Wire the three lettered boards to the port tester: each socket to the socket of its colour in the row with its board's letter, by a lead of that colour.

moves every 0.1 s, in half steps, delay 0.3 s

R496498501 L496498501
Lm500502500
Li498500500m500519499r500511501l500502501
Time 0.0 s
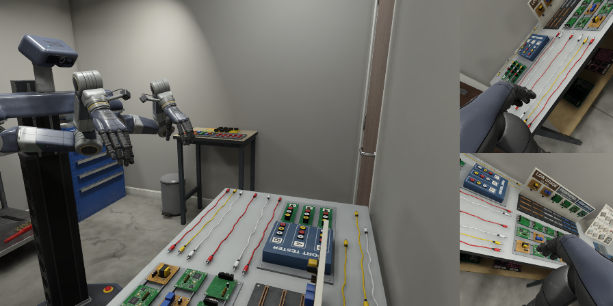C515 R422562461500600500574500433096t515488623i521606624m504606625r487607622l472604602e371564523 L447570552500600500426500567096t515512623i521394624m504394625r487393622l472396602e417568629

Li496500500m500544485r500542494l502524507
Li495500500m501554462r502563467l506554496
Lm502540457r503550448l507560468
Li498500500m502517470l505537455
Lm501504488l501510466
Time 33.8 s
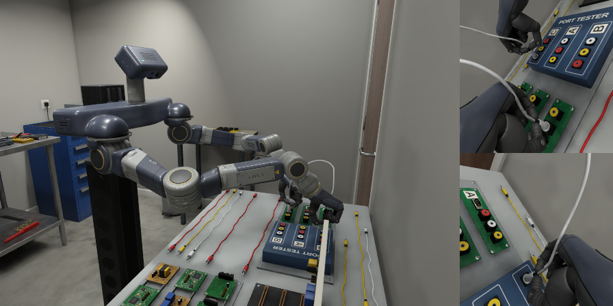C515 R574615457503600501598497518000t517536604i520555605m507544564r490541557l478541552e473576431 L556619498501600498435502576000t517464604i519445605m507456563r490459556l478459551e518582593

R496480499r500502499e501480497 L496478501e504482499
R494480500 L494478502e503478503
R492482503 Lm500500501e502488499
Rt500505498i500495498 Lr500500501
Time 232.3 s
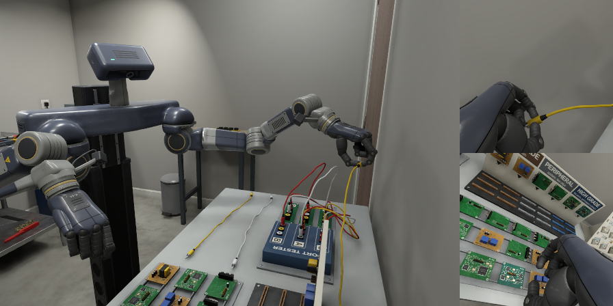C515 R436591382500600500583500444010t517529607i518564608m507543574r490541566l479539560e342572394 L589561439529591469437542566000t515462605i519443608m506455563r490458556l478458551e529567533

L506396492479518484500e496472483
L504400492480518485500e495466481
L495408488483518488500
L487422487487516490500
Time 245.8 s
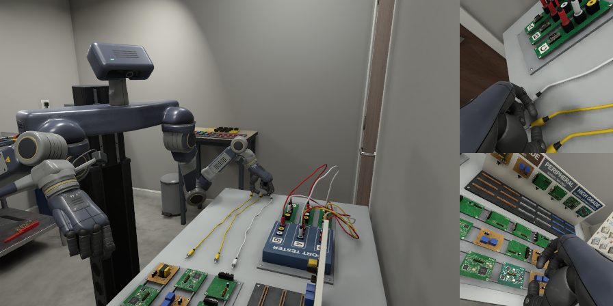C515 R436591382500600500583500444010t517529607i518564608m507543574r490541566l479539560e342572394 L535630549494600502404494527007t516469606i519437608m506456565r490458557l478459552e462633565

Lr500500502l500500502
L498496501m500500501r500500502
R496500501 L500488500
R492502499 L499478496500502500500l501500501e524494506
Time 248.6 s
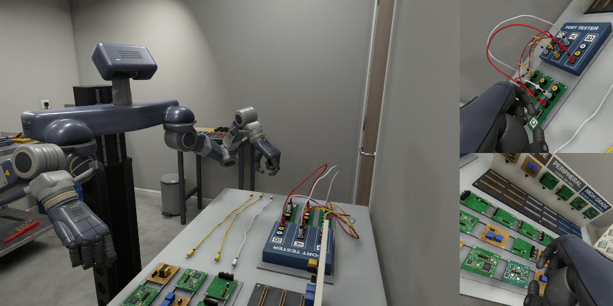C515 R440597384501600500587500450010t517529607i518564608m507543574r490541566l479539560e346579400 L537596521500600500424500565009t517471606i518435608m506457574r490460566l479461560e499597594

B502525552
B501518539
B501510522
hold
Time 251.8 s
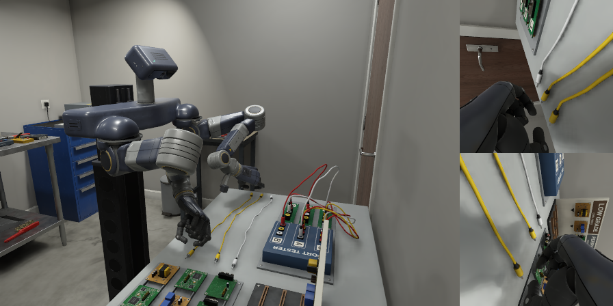C515 R473623442473571435592500461010t517529607i518564608m507543574r490541566l479539560e473548419 L525623554512572568401500516009t517471606i518435608m506457574r490460566l479461560e529552582

R498524501502500499500e512492517 L487522498500498500500e506498470
R497532499e518496521 L488528496e505498466
R497530499e518502519 L493524498e503498473
R498520501501498502500e512498515 L496518501e502496482
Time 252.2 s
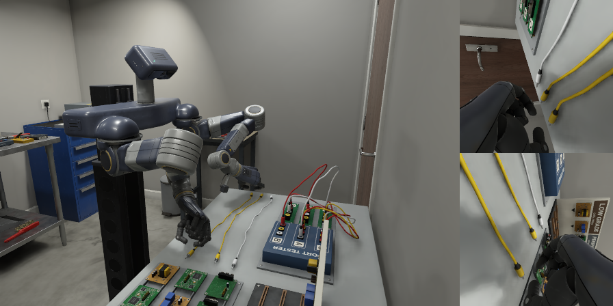C515 R473624442473572436592500461010t517529607i518564608m507543574r490541566l479539560e473548419 L525624554512572568401500516009t517471606i518435608m506457574r490460566l479461560e529551582

R497508503e507490512 L496510501e501492485
R497504503e505492509 L496506499e499490485
R498504501e504498505 L496506499e499490485
L498504501e498492490
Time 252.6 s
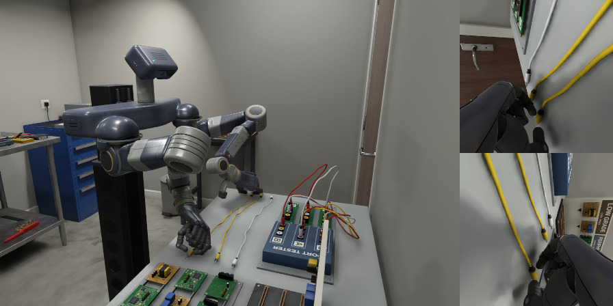C515 R473630441473572436592501462010t517529607i518564608m507543574r490541566l479539560e477548424 L523629553511572569401500516009t517471606i518435608m506457574r490460566l479461560e530551576

R498502501 L498502501e499496496
hold
R498500501
Rt500501500 Li500501500
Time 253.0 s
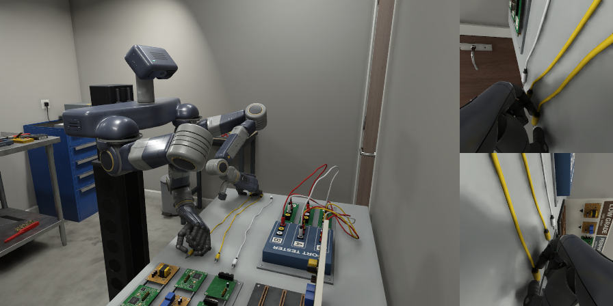C515 R473631441473572436592501462010t517529607i518564608m507543574r490541566l479539560e478547425 L523631553511572568401500516009t517471606i518435608m506457574r490460566l479461560e529549573

Rt500505500i500495500 Lt500495500i500505500
R498502501 L498502501
Ri500495500 L498504501i501505500
Ri500495500 Li501505500
Rt500501500
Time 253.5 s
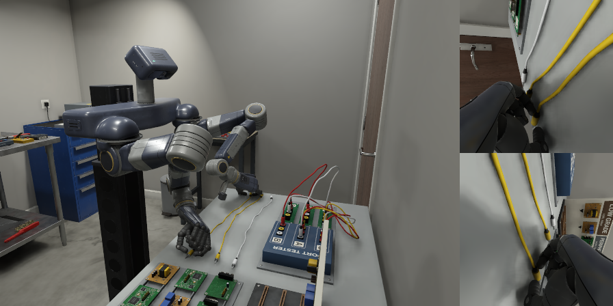C515 R473631442473572436592501462008t517530606i518563608m507543574r490541566l479539560e478547425 L523631553511572568401500516008t517469606i518436608m506457574r490460566l479461560e529549573

Rt500502500i500495500 L496504501501500502500t501499500i501505500
Rt500499500i500499500 Lt501498500
Rt502510494i502490494m500500498r500500498l500500498 Lt501502500i499500500
Rt503521486i504481486m500500497r500500497 Lt502490494i502510494m500500499r500500498l500499498
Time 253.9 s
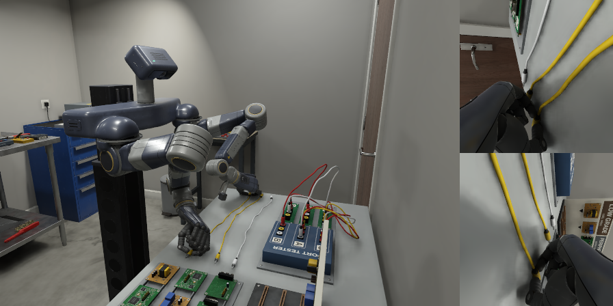C515 R473631441473572436592501462002t517534606i518558608m507543574r490541566l479539560e478547425 L523631553511572568401501515001t517465606i518441608m507457574r490460566l479461560e529549573

Rt504526481i506477481m500500497l500500497 L496504501t503480487i504519487m500500497r500500497l501500497
Rm500500497r500500497 Lt504474482i506524482r500500497l501500497
Rt504527481i506475481m500500497r500500497l501500498 Lm500500497r500500497l501499497
Rm500500497l501501498 Lt504474481i505525481m500500497r500500497l501500497
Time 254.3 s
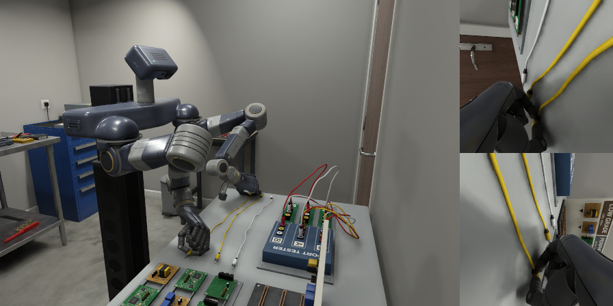C515 R473631441473572436592501462000t517535606i519557607m507543572r490540565l479539558e478547425 L523631553511572569401500515000t517465606i519442607m507457574r490460565l479461559e529549573

Rm500500497r500500497l501501498 Li506525481m500500497r500500497l500500498
Rt504526480i506474480m500500497l500500498 Lm500500497r500500497l501501499
Rm500500497r499500497l500500498 Ll501501500
hold
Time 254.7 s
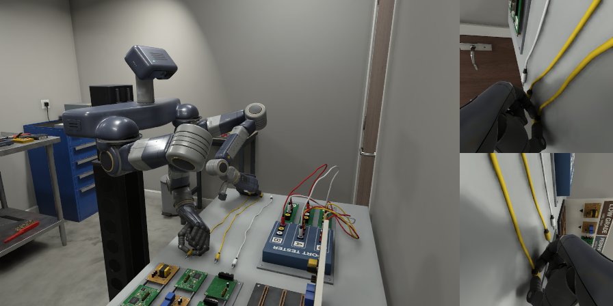C515 R473631442473572436592501462000t517536606i518558608m507544569r491540561l479540555e478547425 L523631553511572569401500515000t517464606i519442607m507457570r490460561l479460555e529549573

Rm500501498r500501498l500501498
hold
hold
Rt505526480m500501499r499501499l500501499
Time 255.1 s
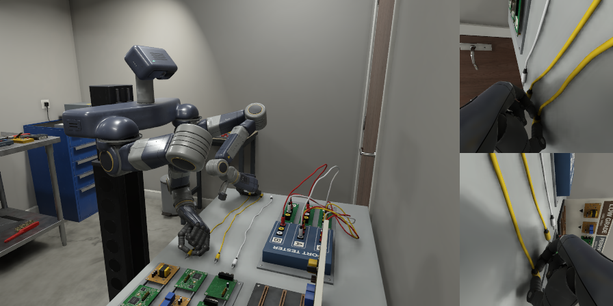C515 R473631442473572436592501462000t517536606i519558608m507545564r490541557l479541552e478547425 L523631553511572569401500515000t517464606i518442607m507457567r491460559l480462554e529549573

hold
hold
Rr500502499
hold
hold
Ri506474479l502496503
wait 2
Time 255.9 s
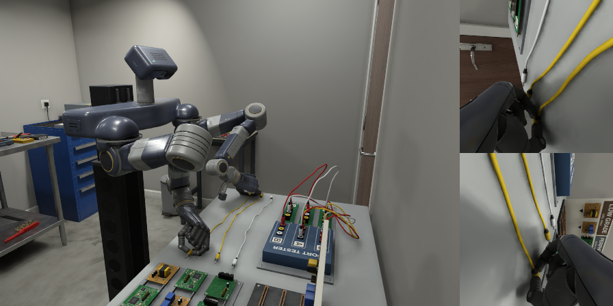C515 R473631442473572436592501462001t517536606i519558608m507545563r490544556l480538553e478547425 L523631553511572569401500515000t517464606i518442607m507457567r491460559l480462554e529549573

hold
Rl501500501
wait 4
Le501510504
Le504526516
Le504538524
Le504536522
Re493520481
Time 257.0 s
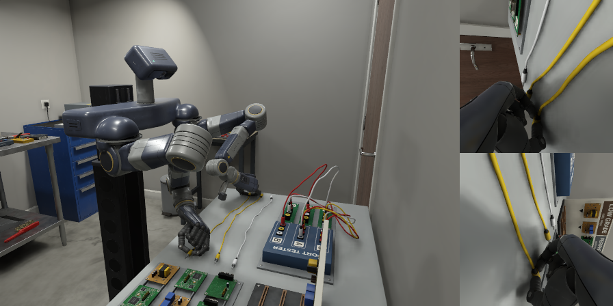C515 R473631442473572436592501462001t517536606i519558608m507545563r490544556l480538554e478547425 L523631553511572569401500515000t517464606i518442607m507457567r491460559l480462554e529549573

Re487536471
R498502501e486538473 L498502501
R499496503502502499500e485524476 L497496499500498500500e499492498
R499486504504502501500e482506479 L497486497499496503500e496480499
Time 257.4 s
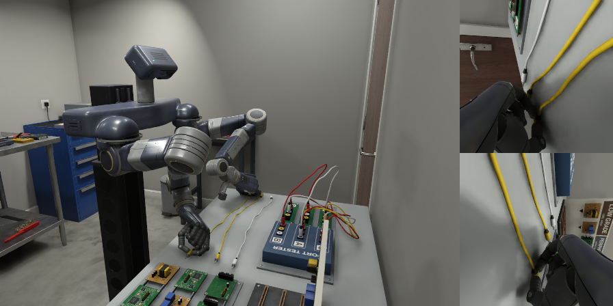C515 R473631442473572436592501462001t517536606i519558608m507545563r490544556l480538554e477548424 L523631553511572569401500515000t517464606i518442607m507457567r491460559l480462554e530555577

R501478502507504502500 L499478496496496506500e493468509
R501472502511508502500 L499472496493492509500e490454519
R501466504518514504500 L499466496488488513500e482446534
R501464504523518505500 L499464496483484517500
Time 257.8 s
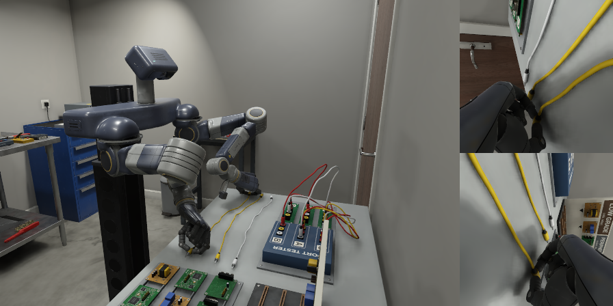C515 R473629442472574438592502461001t518536607i519558608m507545563r490544556l480538554e474553418 L523629553508573568401498514000t517464606i518442608m507457567r491460559l480462554e530553577

R503464503527518505500e420484450 L499464498481482519500e481488571
R507462502530518506500e414514444 L503462497480480522500e481514577
R515460499532518506500e416530450 L506460494478482521500e482528574
R523456500533514503500e426530461 L506456487474486518500e481532566
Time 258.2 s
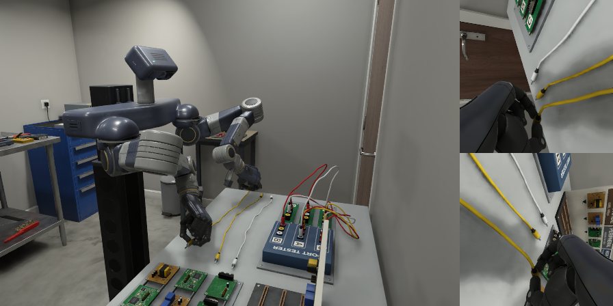C515 R474622443464580453587511452001t518536607i519558608m507545563r490544556l480538554e463546411 L522622551494580560401489505000t517464607i518442608m507457567r491460559l480462554e526544584

R537450504535510496500e439528473 L507450478469492515500e481530558
R551446505535506492500 L507446472467496514500e482528545
R561444505534500488500 L509444467467500508500e484516533
R570444505533496484500e476504494 L511444460465504504500
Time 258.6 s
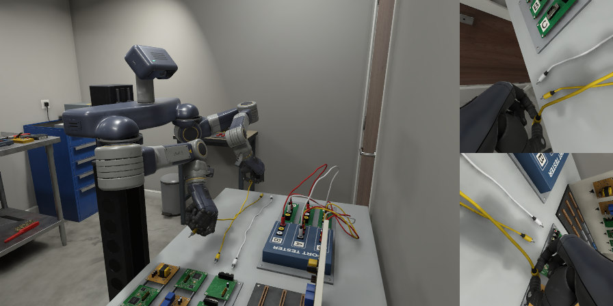C515 R478613444457588478581526447001t518536607i519558608m507545563r490544556l480538554e445550400 L523613548475587543404474497000t517464607i518442608m507457567r491460559l480462554e522548600

R574446505530492483500e487506494 L512446455465508502500
R575450507529490481500e502516499 L512452455464510500500
R575458509529490481500e510528498 L512458455464510500500e490510514
R575462509529488481500e515532501 L512464455466512500500e493514515
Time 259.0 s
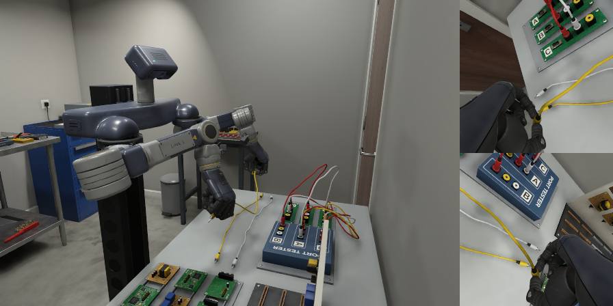C515 R493601446466594502584531455001t518536607i519558608m507545563r490544556l480538554e437553398 L525601539470593520405469506000t517464607i518442608m507457567r491460559l480462554e518552608

R575466509527488482500e522532503 L511470454466514500500e498528507
R576472511527486482500e532546506 L510476452467514501500e503540503
R576476511527484482500e532552507 L510480452467516501500
R574482512527484482500 L510484452467516501500
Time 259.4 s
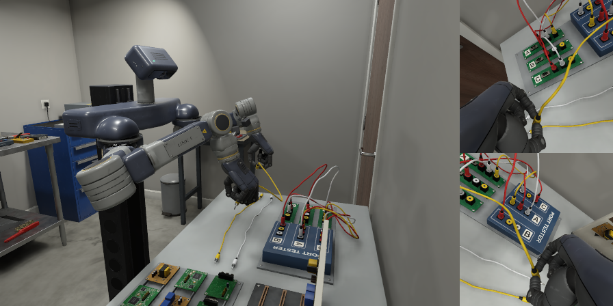C515 R512591449479595522592527471001t518536607i519558608m507545563r490544556l480538554e440560398 L529592527471596495407473524000t517464607i518442608m507457567r491460559l480462554e517556612

R574484512528484484500 L508488452467516501500e507568489
R574486512528484484500 L510492452466516500500e504572488
R574492512528486484500 L512498451467518501500e500566489
R575496509528486484500 L517502452467518501500
